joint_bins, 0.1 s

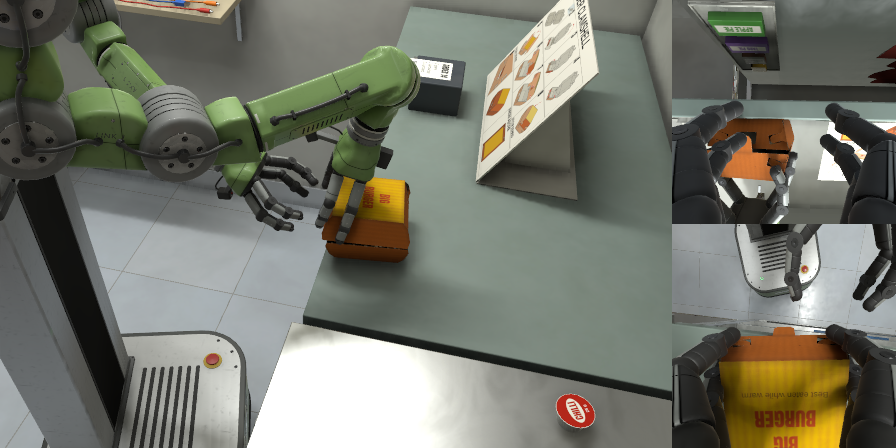R joints -19 -12 70 42 125 151 58, 423 -42 923, -27 4 -96, 17 99 0, 83, tips 18 -50 146, 18 49 147, -18 70 149, -18 -70 149. L joints -51 -49 23 101 -51 -39 -7, 366 35 861, 84 -28 -47, 31 95 0, 79, tips 18 48 146, 18 -48 146, -18 -48 146, -18 48 147. Torso joints 782. Base. Camera 342 -836 1616, 8 73 -68, 100 -8 3

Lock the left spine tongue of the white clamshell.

128 129 125 131 130 128 135 167 128 128 128 128 128 128 128 128 128 128 128 128 128 128 128 128 128 128 128 162 128 128 128 128 128 128 128 128 128 128 128 128 128 128 128 128
